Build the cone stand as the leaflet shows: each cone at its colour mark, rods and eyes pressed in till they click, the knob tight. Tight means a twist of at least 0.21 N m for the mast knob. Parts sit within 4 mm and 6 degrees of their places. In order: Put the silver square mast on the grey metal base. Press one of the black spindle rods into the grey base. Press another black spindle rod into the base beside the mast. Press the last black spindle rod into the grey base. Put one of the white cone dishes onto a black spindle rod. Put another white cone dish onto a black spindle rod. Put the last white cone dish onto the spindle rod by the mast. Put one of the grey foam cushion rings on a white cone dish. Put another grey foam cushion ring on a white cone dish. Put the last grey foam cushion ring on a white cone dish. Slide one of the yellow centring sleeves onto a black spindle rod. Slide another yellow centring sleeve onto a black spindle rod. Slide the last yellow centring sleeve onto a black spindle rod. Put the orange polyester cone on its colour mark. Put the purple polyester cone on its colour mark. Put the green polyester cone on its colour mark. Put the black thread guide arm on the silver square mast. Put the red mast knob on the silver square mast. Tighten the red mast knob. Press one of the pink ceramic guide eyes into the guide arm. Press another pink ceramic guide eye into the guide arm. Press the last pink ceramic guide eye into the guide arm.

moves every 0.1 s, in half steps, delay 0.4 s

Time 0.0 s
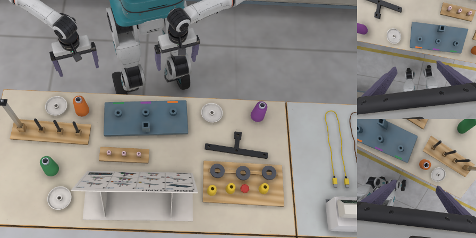C565 R418868469500600500404500470128e361800517 L512859472500600500404500471128e572798516

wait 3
R497500500500502500500
R494500500e496504505
R493502502500504500500e495500509
R490502502498504499500e495502512
R490502502500504497500e494508510
R490502502501506498500e492510509
R489504504501506498500e494508510
R490504505500506497500e493508515
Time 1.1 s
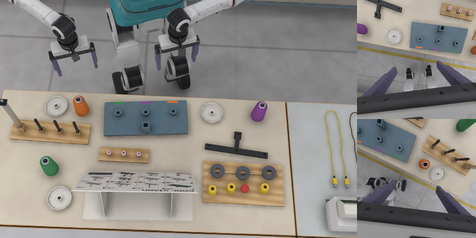C565 R417868469501600500404500473128e360801519 L512859472500600500404500471128e572798516

R492506506500506497500e491514513
R492508506501506496500e492514512
R493508505501508496500
R496508505501506496500
R499510507501504496500e495522506
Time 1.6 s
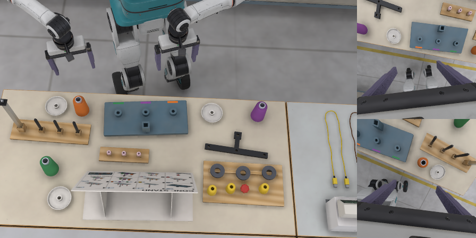C565 R414869470503600500402503478128e358805522 L512859472500600500404500470128e572798516

R502512507502504494500e495522506
R505512507502504494500e496522505
R508512506502504494500e497526500
R510512506502502494500e497528497
R515510504502500494500e498528493
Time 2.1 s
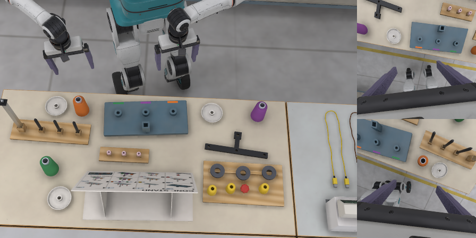C565 R413872471509600501402509484128e356810525 L512859472500600500404500470128e573798516

R519510503e501524490
R520510504503498497500e500520487
R520510504501498496500e500516487
R521508502501496496500e502516486
R523506501
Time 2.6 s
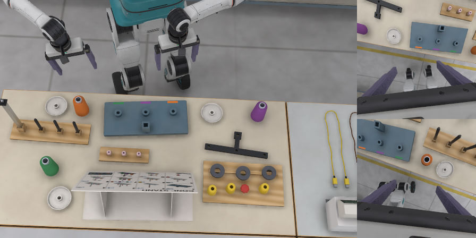C565 R417875473514599503402514486128e355817524 L512859472500600500404500471128e572798516

R521506500501496498500
R521504500500494500500e508508481
R520502501499492502500e507510480
R518502500500494503500e508498481 Le499500502
R515500497500494503500e508494481
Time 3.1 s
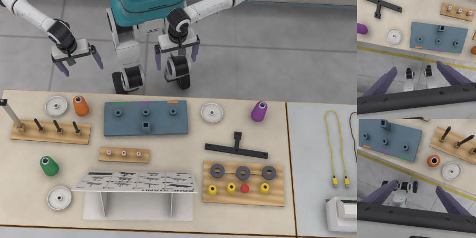C565 R423877473516599505403517483128e357821520 L512859472500600500404500470128e572798516

R514496496499494504500e510486479 Le499498502
R511498496498494506500e510488482
R508496496498494506500e509488484 Le500502500
R504496498498496506500e509488487
R501496498498496506500
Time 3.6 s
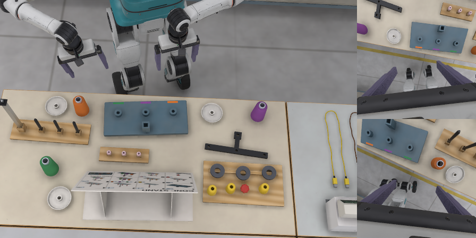C565 R427877473514599505404515477128e359821515 L512859472500600500404500470128e572798516

R500496497498496506500e506484490 Le500502500
R498496496498498506500
R498494496498498506500
R497496497498498506500e505486494
R495496496498498506500e503484497
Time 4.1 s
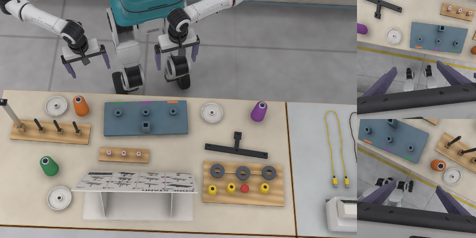C565 R429876472508600503404508472128e361818511 L512859472500600500404500471128e572798516

R495496496498500506500e504488495
R497498497499500504500e503490497
R497498497e503488500
R497498497499500502500
hold
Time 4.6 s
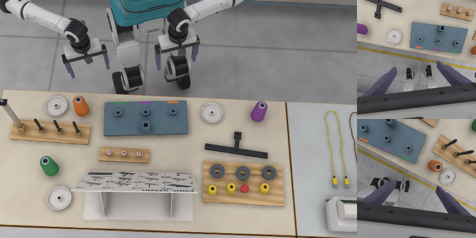C565 R428875472502600501404503471128e362815510 L512859472500600500404500470128e572798516

R500500500499500502500
hold
hold
R495498488497510500500 L522508514
R491498474494520498500 L546516529498500499500
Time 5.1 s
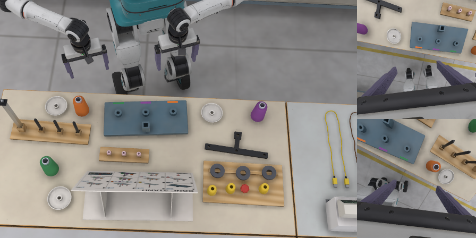C565 R427875471500600500404500471128e362813509 L512859472500600500404500470128e572798516

R489498464491528498500 L564520539496500499500
R485500459488534498500 L576524546497500500488
R482500456486536498500 L581526550498500499500
R479498456486534501500 L581526550498500499500
R475498458486534501500 L581526550498500499500e572514564
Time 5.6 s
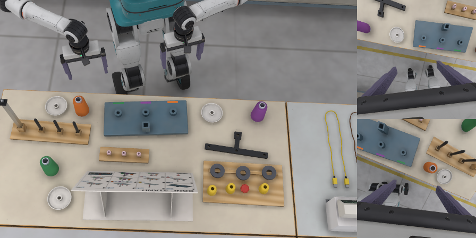C565 R425874466501600496401500484128e362813510 L520862477501600498404500471128e582800520

R474498460486536501500 L581528550498500499500e567512570
R471496463486536504500 L581526550497500497500
R470496464486534504460 L581526550
R469496466486534504460 L582526549498498499500
R465498467486534507460 L578526548498498499500
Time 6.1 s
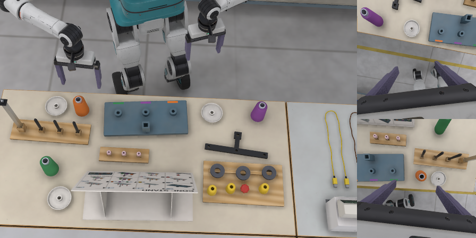C565 R419874454497599483402500519128e361814511 L543869491501600495404499471116e604804538

R462496468488534508500 L566522540500500497500
R459496471488534508460 L551516530500500497500
R458496472487534510462 L525508516
R457496474487534510500
R454496474489534509500 L500500500
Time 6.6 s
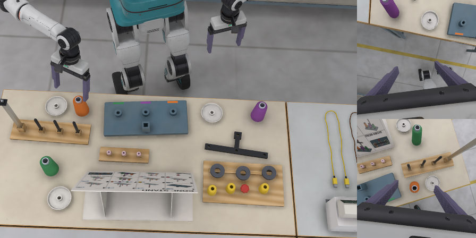C565 R411873445486596474412500547104e362814510 L563876504502600492405499470116e616810558

R451496477491534511500
R452494480490534512500
R452494480491534513500e516484482
R452496480491534513500e517484480 Le500494500
R452492480491534513500
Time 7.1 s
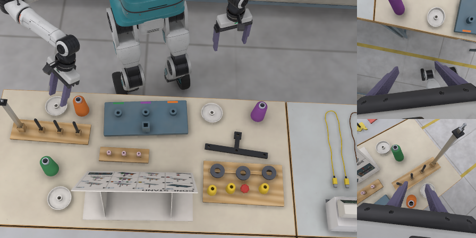C565 R397872437467590472435500576056e364813507 L568877507503600492405500470116e619813565

R452494483494534513500
R452494483496534515500
R453494484496534515500
R452494486496534515500
R452494486497534516500
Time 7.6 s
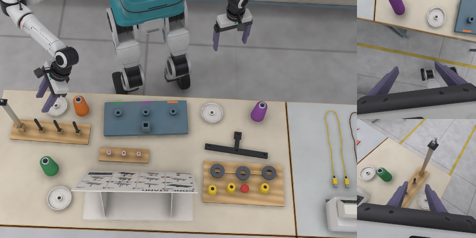C565 R385871432449584479461500592056e367810502 L568877507503600492405500470116e619812565

R455494485498532514500
R462494489500528513500
R472494492499520510500
R485496496499510504500
R496498499499504502500
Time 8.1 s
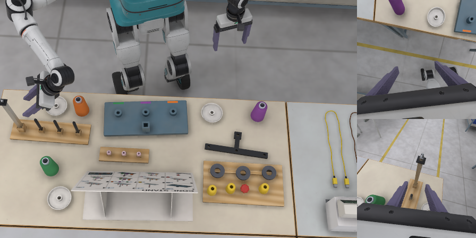C565 R370869427433574498497499600056e376809492 L568877507503600492405500470116e619812565

R500500500
hold
R497504500
R483518501
R466536503
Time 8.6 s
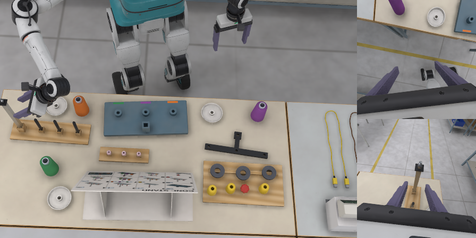C565 R366868426430571505507500600056e380809489 L568877507503600492405500470116e619812565

R458546503
R455546504
R458544503
R461538503
R469532503
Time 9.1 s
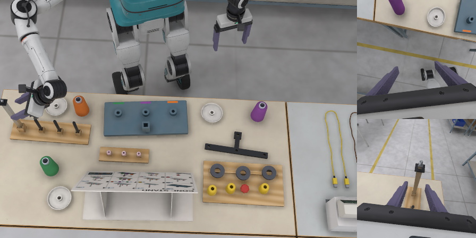C565 R360875427430571505507500600056e378811491 L568877507503600492405500470116e619812565

R477524502
R489512501
R497502500
hold
R500500500500500500460
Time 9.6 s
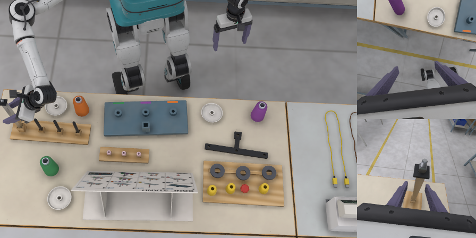C565 R350885428430571505507500600056e375815493 L568877507503600492405500470116e619812565

R500500500500500500460
R500500500500500500460
hold
R500500500500500500476
hold
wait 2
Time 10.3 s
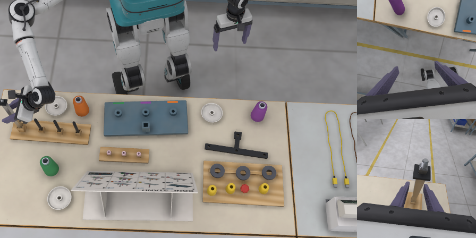C565 R350885428430571505507500600034e375815493 L568877507503600492405500470116e619812565

R500500500500500500492
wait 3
R500482500
R500464500
R500456500
R500456500
R500458500e500480503
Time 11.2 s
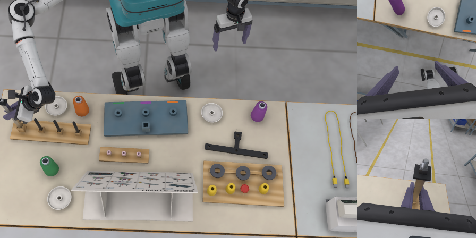C565 R350885428430571505507500600015e375815493 L568877507503600492405500470116e619812565

R500464500
R500478500
hold
R500500500
hold
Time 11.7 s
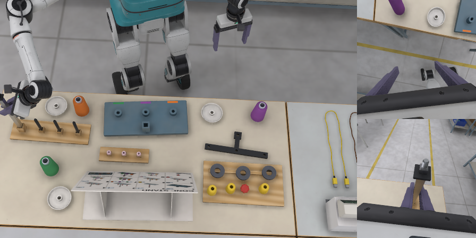C565 R350873428430571505507500600015e374811495 L568877507503600492405500470116e619812565

R506498502
R527494512500490500500
R550488524500478500500
R572484530500470500500
R590482527501466498500
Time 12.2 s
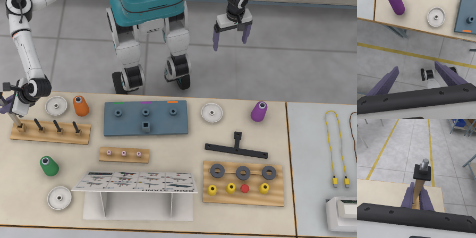C565 R350871428430571505507500600015e374811495 L568877506503600492405500470116e619812565

R598484517503464500500
R602486510502464501500
R605486500500464500500
R607486491501464498500e526476475
R608484487501464498500
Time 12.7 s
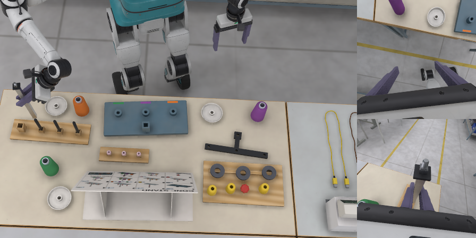C565 R368868434431571486481501598015e368811501 L568877507503600492405500470116e619812565

R608480484501462498500
R608478484501462498500
R608478484500462500500
R608478484500462500500
R608478484500462500500e542474475
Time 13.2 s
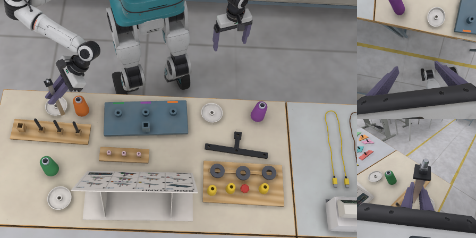C565 R401863432441571461445500584015e375805494 L568877507503600492405500470116e619812565

R608482484500462500500e546472476
R609486485500462500500
R609494485501462498500
R611500487501462498500
R611506487498462499500
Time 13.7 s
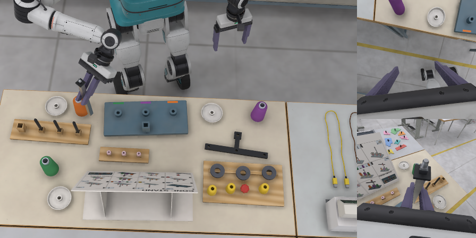C565 R431857428458571443419499558015e388798487 L568877507503600492405500470116e619812565

R610512488498462499500
R607518488500462497500
R601522489501462498500e540504484
R585528493500464500500e529508488
R564532496498470499500e515512492
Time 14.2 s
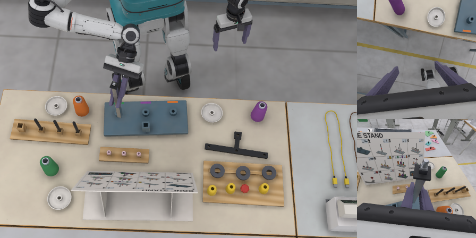C565 R462858424481571432403499526015e401797480 L568877507503600492405500470116e619812565

R534534497498482499500e504518493 L500500500
R510534498500492500500e497518495
R500522500
R497508500
hold
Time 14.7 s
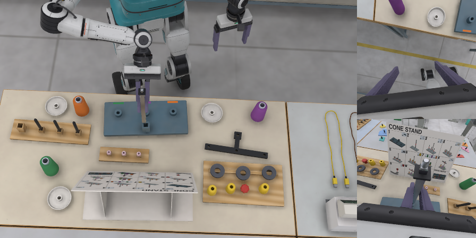C565 R482866422502571429400499497015e409800476 L568877507503600492405500470116e619812565

hold
R500508500
R502514501
R502518501
R502518501
R500520500
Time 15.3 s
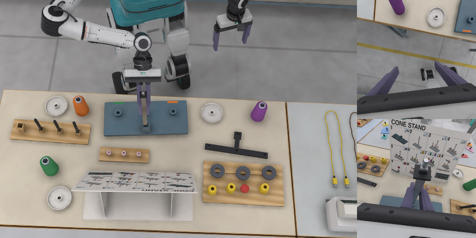C565 R482869422502571429400499496015e409802476 L568877506503600492405500470116e619812565

R500522500
R499526502
R500530500
R500532500
R500528500
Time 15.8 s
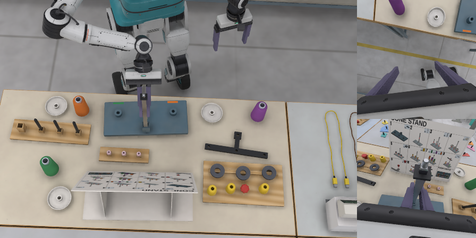C565 R483874422503571430400500496015e409804475 L568877507503600492405500470116e619812565

R499516502
hold
hold
R500500500500500500525
hold
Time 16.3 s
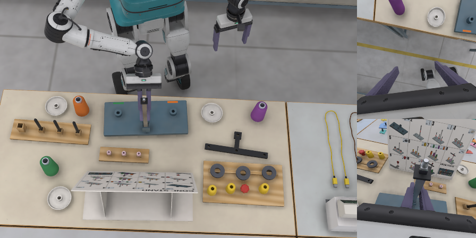C565 R483882422503571429400500496015e411808474 L568877506503600492405500470116e619812565

hold
hold
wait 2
R500498503
R498486514
R498474527
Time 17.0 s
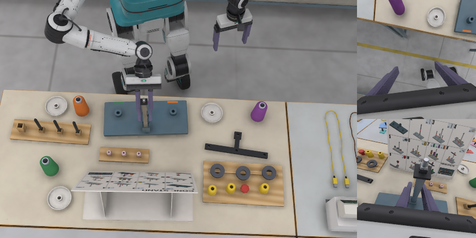C565 R483882422503571429400500496040e411808474 L568877507503600492405500470116e619812565

R499470538503502500500
R494474547507504501500
R482486555507508501500
R464502558508514499506
R438510542508520499500e468498510
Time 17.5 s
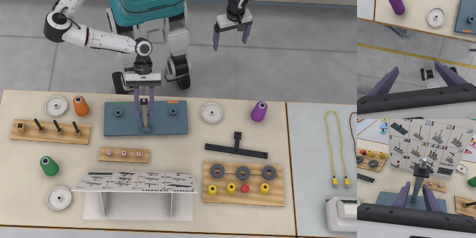C565 R482878427503571430400500496040e409806475 L568877507503600492405500470116e619812565

R415514523508524499500e452500517
R404516502507526501500e439504522
R398518490507526501500
R398516481506524500500
R399514477504524498500
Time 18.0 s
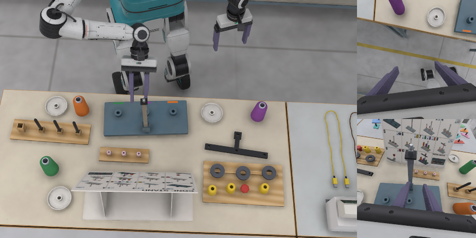C565 R472877440495576435400500509046e402804477 L568877507503600492405500470116e619812565

R401514474503524500500
R401514474504524501500
R401516474506524500500
R406516475504524498500e462508533
R422514478503520500500
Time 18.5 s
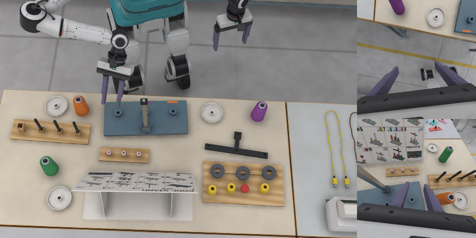C565 R446881437482579442405501530046e386807485 L568877507503600492405500470116e619812565

R442508482501514498500
R468506491501508498500
hold
hold
hold
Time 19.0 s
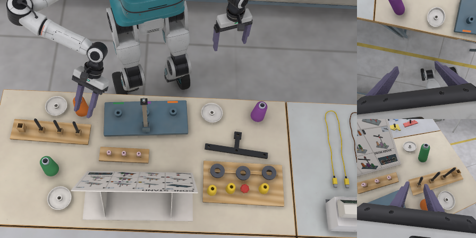C565 R419886429471582451414500551046e373812495 L568877507503600492405500470116e619812565

hold
R492518491
R486534480
R484542476
R485544474
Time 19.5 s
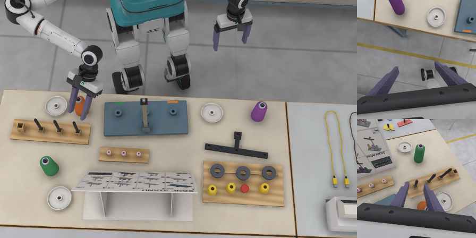C565 R416886428470582452415500553046e372812496 L568877507503600492405500470116e619812565

R487540476
R487534478
R487528484
R492522488
R497512495
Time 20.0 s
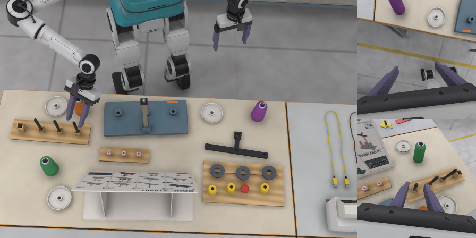C565 R413896423470582452415500553046e374815494 L568877507503600492405500470116e619812565

R498502499
hold
R500500500500500500462
hold
hold
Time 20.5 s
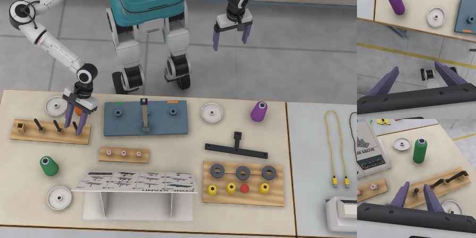C565 R410902419470582452415500553046e375817493 L568877506503600492405500470116e619812565

hold
hold
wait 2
R500500500500500500495
hold
hold
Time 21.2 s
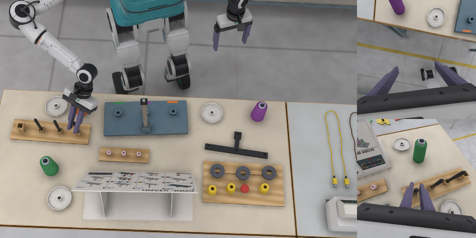C565 R410902419470582452415500553011e375817493 L568877507503600492405500470116e619812565

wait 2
R500480500
R503460500
R509458502
R519466506
R545470515e520480483
R573474525
R590476529
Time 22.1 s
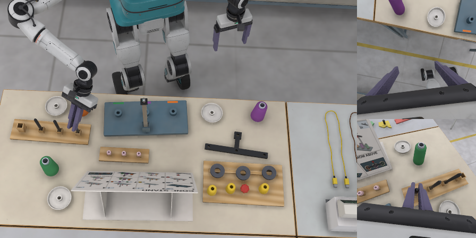C565 R411895420470582452415500553011e374815494 L568877507503600492405500470116e619812565

R596480532
R599482532
R599482532e577480458
R597484535
R597484535
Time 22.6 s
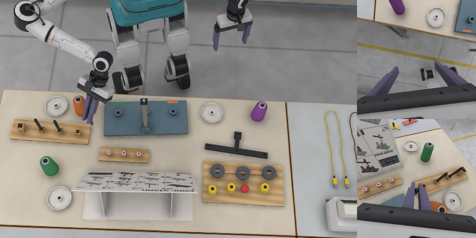C565 R431888426470582452415500553011e385810485 L568877507503600492405500470116e619812565

R595490530
R594494525
R597500519
R601504514
R605504513
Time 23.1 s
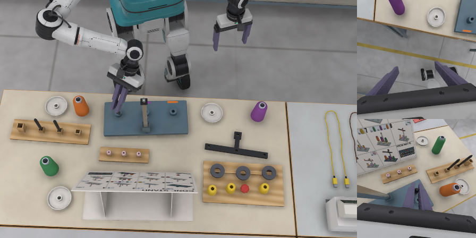C565 R458884435470582452415500553011e407807475 L568877507503600492405500470116e619812565

R603506514
R603506514
R602510513
R587514511
R568518510
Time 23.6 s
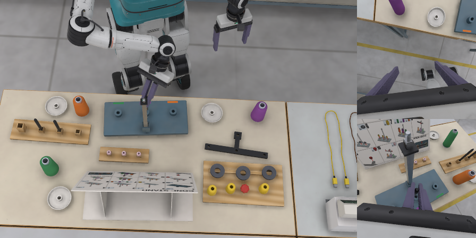C565 R487884440469582452415499553011e435809472 L568877506503600492405500470116e619812565

R539524504
R513530500
R501520498
hold
hold
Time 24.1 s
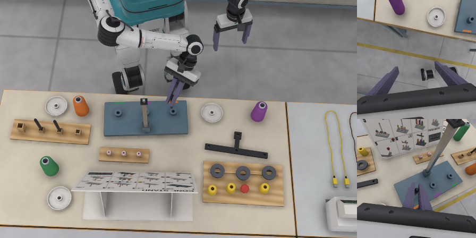C565 R508889443469582452415499553011e456814476 L568877507503600492405500470116e619812565

R498508499
R498516499
R500520500
R500518500
R500518500
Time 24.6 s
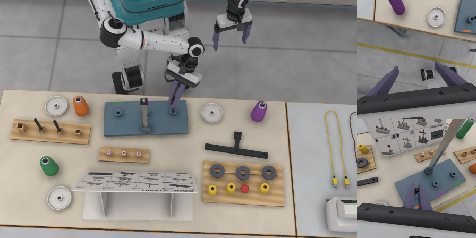C565 R508892443470582452415500553011e456816476 L568877507503600492405500470116e619812565

R500520500
R500522500
R500518500
R500510500
hold
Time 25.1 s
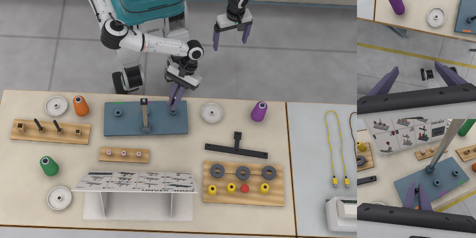C565 R508898443470582451415500553011e456819476 L568877507503600492405500470116e619812565

hold
R497504500
R497500500
R498498499
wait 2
R500498500500500500525
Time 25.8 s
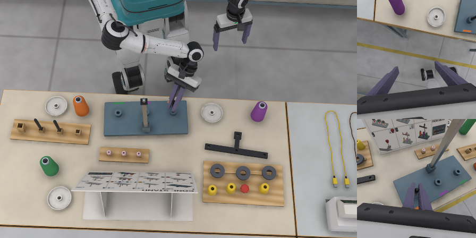C565 R508899443470582451415500553011e457820476 L568877507503600492405500470116e619812565

hold
hold
hold
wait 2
R503492505
R508474515
